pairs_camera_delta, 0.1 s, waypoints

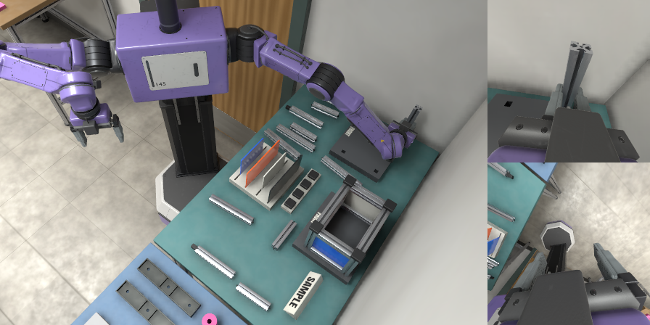R -407 -69 1100, -1 54 84, -99 12 -9, 94. L 613 -142 1421, 59 -43 69, 78 53 -33, 25. Base. Camera 1239, 1 -54 -84

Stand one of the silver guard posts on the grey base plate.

R: position x=-1 y=+0 z=+0 | L: position x=-2 y=+2 z=+6 grip=-24 | base forward=+1 left=+0 turn_left=+0.0
